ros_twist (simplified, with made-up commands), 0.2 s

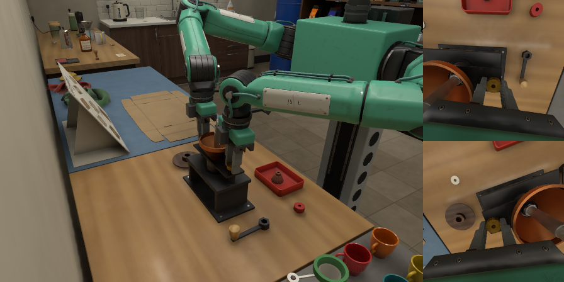R 597 -65 148, 1 6 -100, 22 97 6, 27. L 609 95 147, 0 -5 -100, 21 98 -5, 27. Base. Camera 1008 592 568, -49 -73 -48, -83 55 1

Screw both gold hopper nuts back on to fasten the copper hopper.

right_twist: {linear: {x: 0.000, y: -0.002, z: -0.002}, angular: {x: 0.00, y: 0.15, z: -1.94}}
right_gripper: {position: 0.001}
left_twist: {linear: {x: 0.001, y: 0.000, z: -0.002}, angular: {x: 0.03, y: -0.09, z: -2.00}}
left_gripper: {position: 0.000}
cmd_vel: {linear: {x: 0.000, y: 0.000}, angular: {z: 0.00}}
